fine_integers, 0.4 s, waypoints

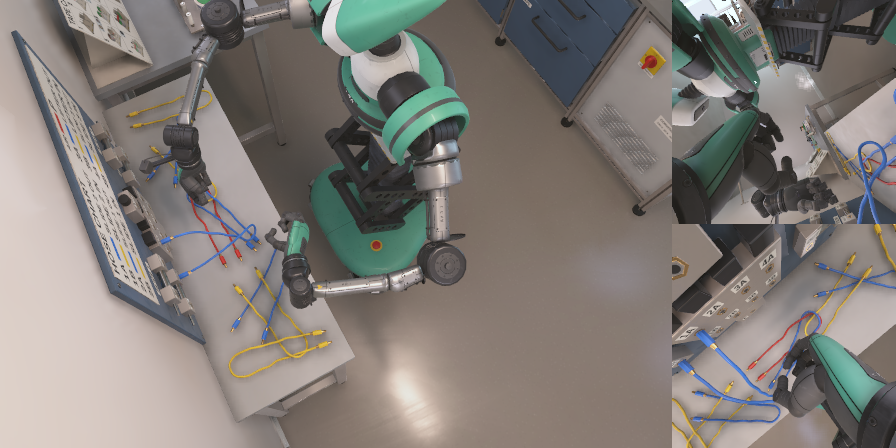R 572 20 971, -3 74 -67, 25 -65 -72, 3, tips 18 34 106, 18 60 107, 6 43 73, -10 40 65, -22 39 59. L 429 167 1004, 36 -89 -29, 93 37 0, 14, tips 17 -27 106, 18 -67 107, 6 -44 74, -10 -41 66, -21 -39 60. Base. Camera 498 672 2209, -15 -33 -93, -88 48 -2
57187,2031,97124,-22922,-3078,-982,308,1778,3381,10553,1844,6041,10685,610,4339,7333,-977,4041,6543,-2157,3895,5916,42895,16700,100372,10884,16107,-8141,1375,1725,-2670,10629,1752,-6720,10750,602,-4370,7408,-983,-4062,6586,-2147,-3892,5961,0,0,0

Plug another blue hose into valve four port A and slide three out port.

55238,458,94052,-23834,-9353,-222,462,1777,3258,10680,1843,6166,10807,607,4344,7400,-986,4014,6595,-2151,3895,5996,42846,16657,100430,10893,16109,-8135,1342,1715,-2669,10636,1749,-6721,10743,575,-4401,7432,-985,-4066,6600,-2124,-3893,5962,-25,-21,-5
